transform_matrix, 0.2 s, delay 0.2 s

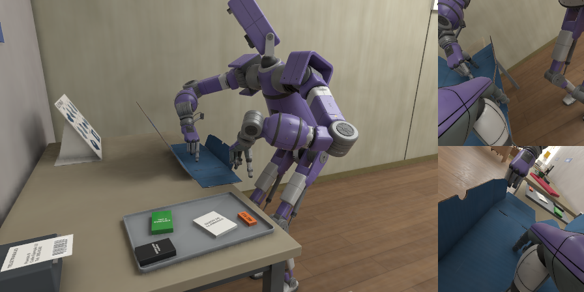R 423 -119 816, 1 0 -100, 28 96 0, 59, tips 14 -4 124, 14 97 125, 6 43 70, -10 41 62. L 377 172 828, 0 5 -100, 16 99 5, 70, tips 15 12 123, 16 -101 125, 6 -44 75, -10 -41 66. Base. Camera 1020 979 1230, -53 -80 -29, -83 56 -1
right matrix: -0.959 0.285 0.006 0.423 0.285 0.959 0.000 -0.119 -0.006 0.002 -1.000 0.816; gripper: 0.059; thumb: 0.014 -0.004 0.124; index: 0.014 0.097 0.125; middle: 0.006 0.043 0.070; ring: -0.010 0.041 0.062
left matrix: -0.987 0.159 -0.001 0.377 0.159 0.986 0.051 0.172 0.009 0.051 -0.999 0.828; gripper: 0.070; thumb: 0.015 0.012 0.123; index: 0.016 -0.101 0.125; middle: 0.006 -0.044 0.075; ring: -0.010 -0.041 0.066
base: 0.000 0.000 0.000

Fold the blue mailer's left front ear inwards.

right matrix: -0.959 0.284 0.000 0.421 0.284 0.959 -0.003 -0.120 -0.001 -0.003 -1.000 0.809; gripper: 0.044; thumb: 0.015 0.002 0.125; index: 0.015 0.091 0.126; middle: 0.006 0.043 0.068; ring: -0.010 0.042 0.060
left matrix: -0.988 0.157 0.003 0.422 0.157 0.986 0.053 0.135 0.005 0.052 -0.999 0.841; gripper: 0.072; index: 0.015 -0.108 0.122
